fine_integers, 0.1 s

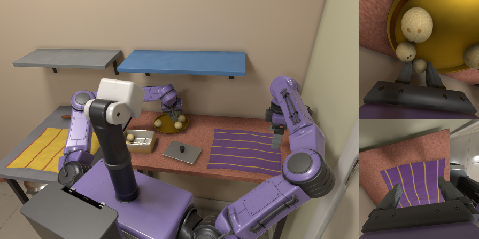R 537 -314 909, 0 0 -100, -97 -24 0, 94. L 628 172 827, 49 14 -86, -44 89 -10, 36. Base. Camera -252 -359 1536, 70 40 -59, 46 -89 -6
53732,-31433,90867,24730,-19308,-29,9400,62757,17205,82724,-6219,25314,277,3635,0,0,0

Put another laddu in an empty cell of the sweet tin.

53730,-31438,90869,24730,-19308,-29,9400,62490,17174,83608,-6225,25328,256,3381,1,0,-1
